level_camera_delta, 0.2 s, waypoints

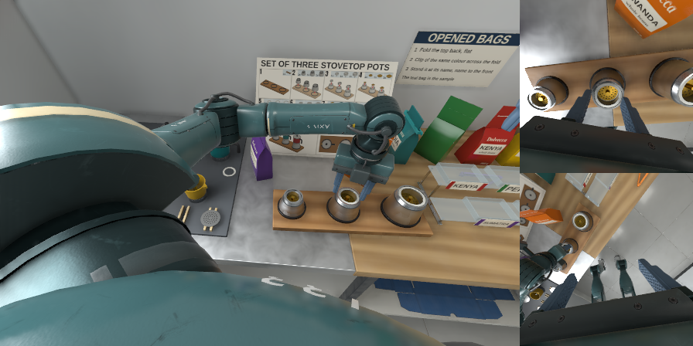R 355 161 199, 0 100 0, 71 0 -71, 110. L 219 440 351, 1 100 1, 93 -1 -38, 53. Base. Head 45 47. Camera 537, 0 73 68, 100 0 0

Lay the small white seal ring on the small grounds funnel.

R500500500 L480478495500492500500 B500500500
